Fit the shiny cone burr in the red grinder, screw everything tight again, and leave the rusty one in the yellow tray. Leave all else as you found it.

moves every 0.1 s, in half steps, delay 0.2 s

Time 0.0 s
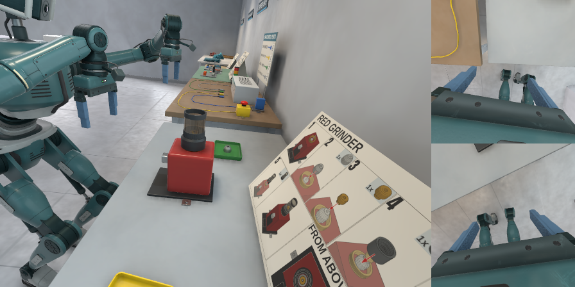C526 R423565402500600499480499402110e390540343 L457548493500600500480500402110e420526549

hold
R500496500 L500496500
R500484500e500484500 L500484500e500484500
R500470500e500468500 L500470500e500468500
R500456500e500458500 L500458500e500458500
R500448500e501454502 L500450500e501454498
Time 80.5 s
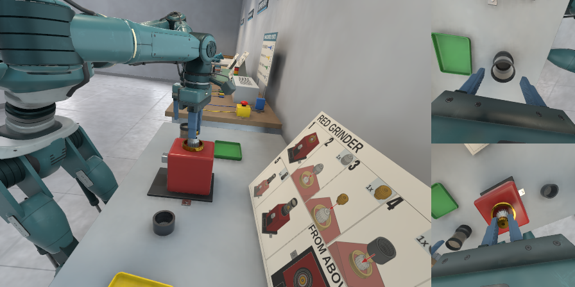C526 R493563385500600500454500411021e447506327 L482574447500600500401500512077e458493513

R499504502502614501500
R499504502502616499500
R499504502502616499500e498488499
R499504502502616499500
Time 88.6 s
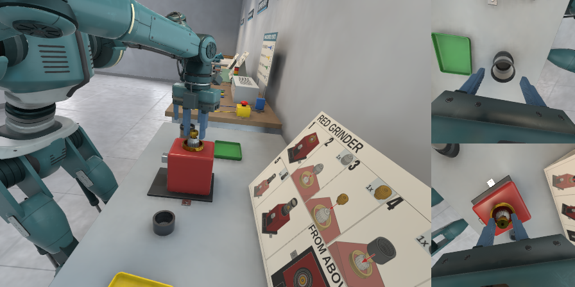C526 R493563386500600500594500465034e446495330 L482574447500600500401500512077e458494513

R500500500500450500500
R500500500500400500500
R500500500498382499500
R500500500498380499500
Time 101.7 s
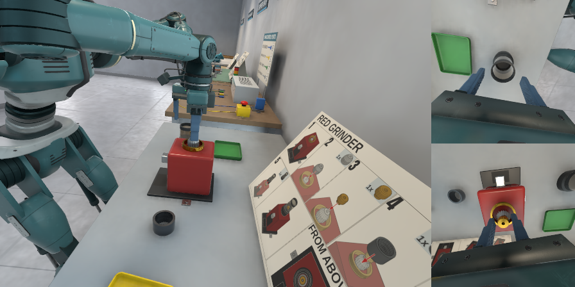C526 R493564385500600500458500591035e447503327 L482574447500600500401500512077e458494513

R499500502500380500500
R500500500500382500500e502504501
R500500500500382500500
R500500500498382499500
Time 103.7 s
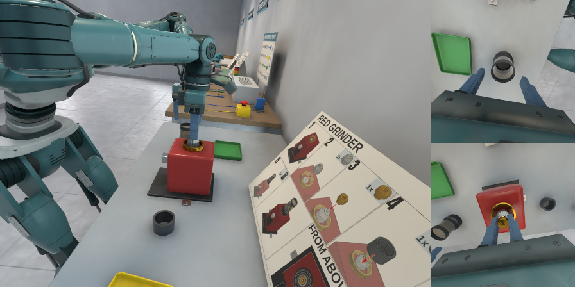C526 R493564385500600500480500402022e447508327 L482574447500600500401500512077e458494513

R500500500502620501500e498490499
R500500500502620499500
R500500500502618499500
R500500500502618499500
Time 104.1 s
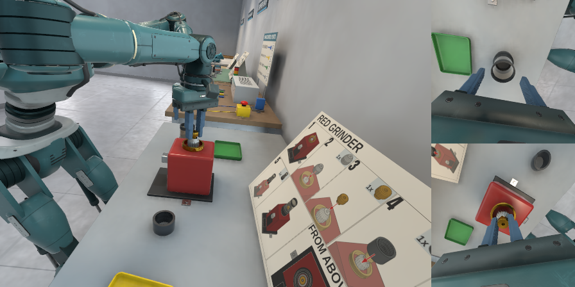C526 R493564385500600499407500464022e447506327 L482574447500600500401500512077e458494513

R500500500502618499500
R500500500502618499500
R502500501501618498500e499488502
R502500501500620500500
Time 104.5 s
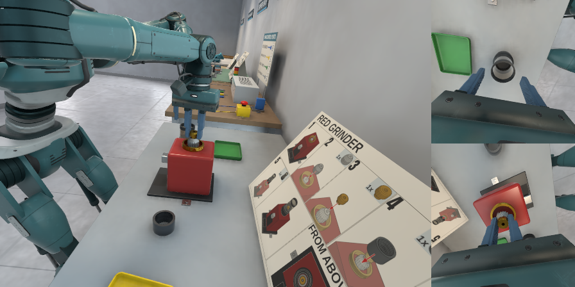C526 R493564385500600500408500539022e447505327 L482574447500600500401500512077e458494513

R502500501500618500500
R502500501502618501500
R502500501502618501500
R502500501502618501500e499486504
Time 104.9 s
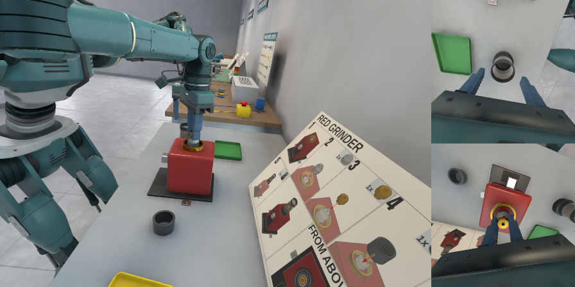C526 R493564385500600500473500596022e447503327 L482574447500600500401500512077e458493513

R502500501502618501500
R502500499501620498500
R502500499501618498500
R502500499502618499500
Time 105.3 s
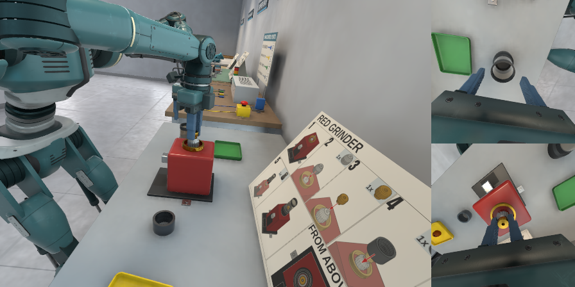C526 R493564386500600500557500582022e446500328 L482574447500600500401500512077e458494513

R502500499502618499500
R502500499502620499500
R500500500502612501500e496478505
R502500501500572500500
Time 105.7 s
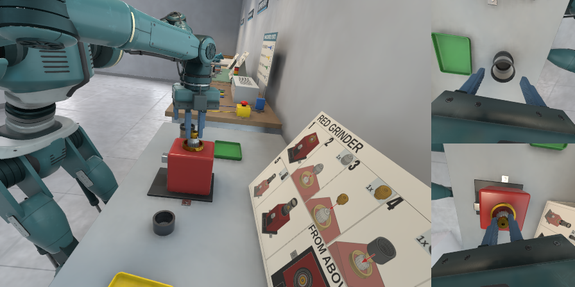C526 R493564385500600500600500508022e446498328 L482574447500600500401500512077e458494513

hold
hold
hold
R500500500500502500518
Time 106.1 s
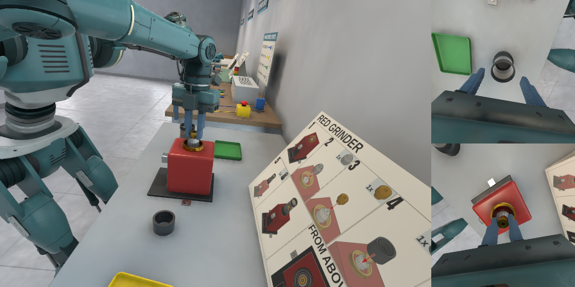C526 R493564385500600500594500467021e446495330 L482574447500600500401500512077e458494513

hold
hold
hold
R500500500
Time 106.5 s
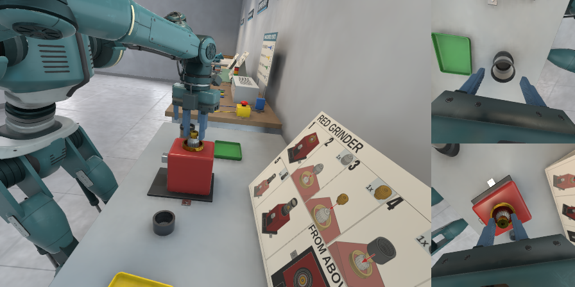C526 R493564385500600500594500466039e446495329 L482574447500600500401500512077e458494513

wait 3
R500480500
R498460493500500500505
R491450462
R481454425500500500506
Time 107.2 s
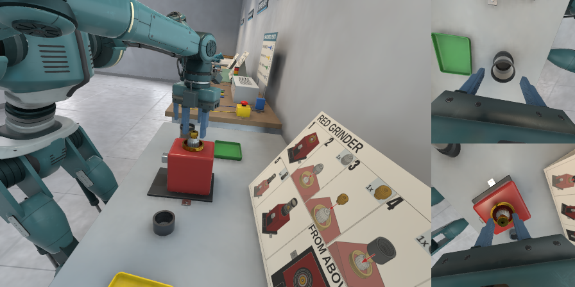C526 R493558384500600500594500466044e445493329 L482574447500600500401500512077e458494513

R474476398
R471504389500500500506
R472532391
R473554400500500500505
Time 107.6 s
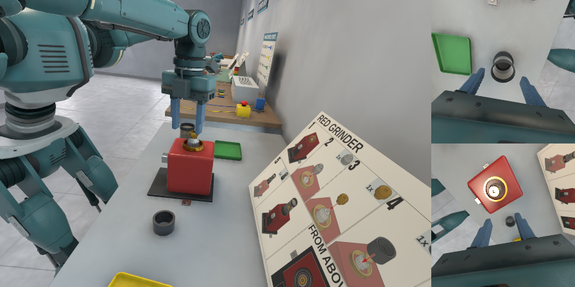C526 R488554365501600500594500466056e435492313 L482574447500600500401500512077e458494513

R479580417
R483598437499500502506
R490608457
R493610473
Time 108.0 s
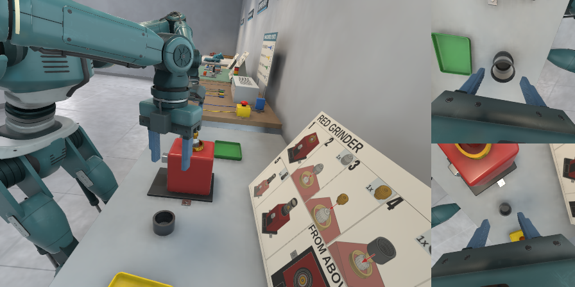C526 R482573346500600500594500466067e426500301 L482574447500600500401500512077e458494513

R498590487
R499564496
R500534500
R500514500
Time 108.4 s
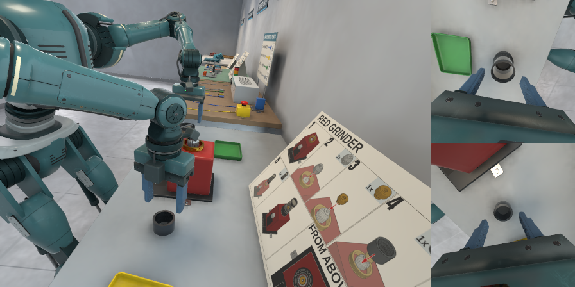C526 R482591343499600500594501466067e427509300 L482574447500600500401500512077e458494513

hold
R499502502
hold
hold
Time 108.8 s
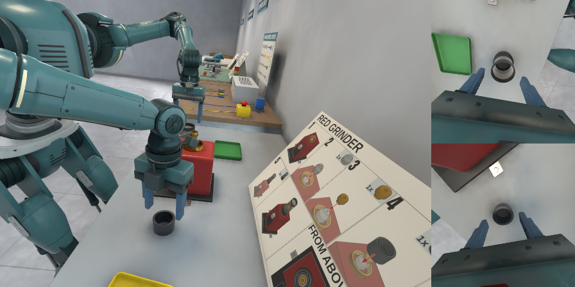C526 R482592343500600500594500466067e428510300 L482574447500600500401500512077e458494513

R500518500e503500503
R500536500
R500540500
R500532500
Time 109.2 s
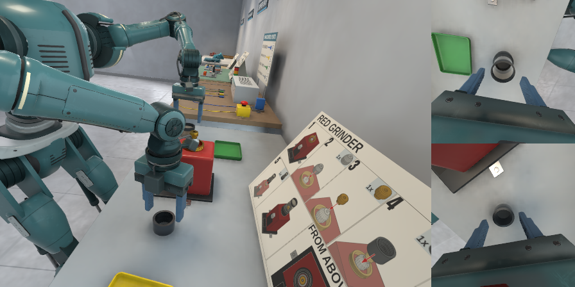C526 R482597344500600500594500466067e429511301 L482574447500600500401500512077e458494513

R500518500
hold
hold
R500498500501500498460
